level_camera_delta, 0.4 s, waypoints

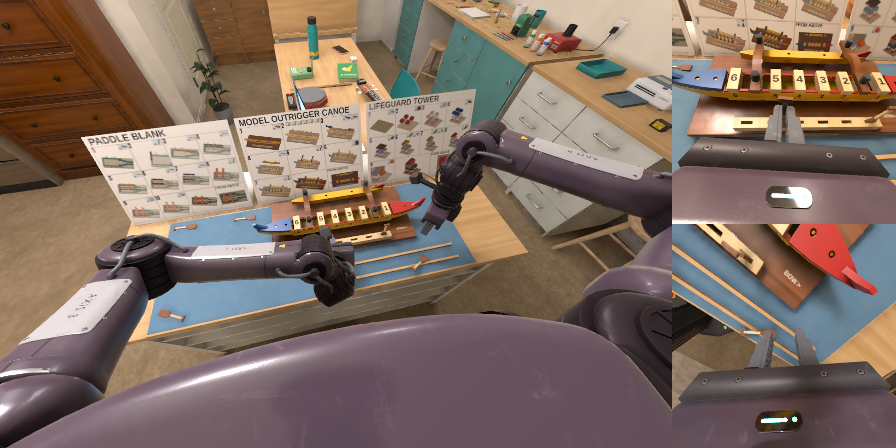R 268 556 352, 0 100 0, 56 0 83, 30. L -21 559 313, -8 56 83, 99 0 10, 5. Base. Camera 683, 0 84 54, 100 0 0

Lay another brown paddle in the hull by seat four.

R500500500 L534510515514490502495 B500500500
